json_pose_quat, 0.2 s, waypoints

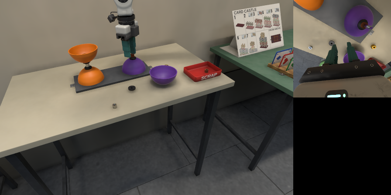R 737 149 145, 0 0 -100, 64 -77 0, 32. Base. Camera 20 346 461, 74 -27 -61, -38 -93 -5
{"arm": {"position": [0.737, 0.149, 0.145], "rotation": [0.000, 0.941, 0.339, -0.001], "gripper": 0.032}, "base": [0.000, 0.000, 0.000]}

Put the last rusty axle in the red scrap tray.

{"arm": {"position": [0.781, 0.130, 0.165], "rotation": [-0.001, 0.941, 0.339, -0.001]}}
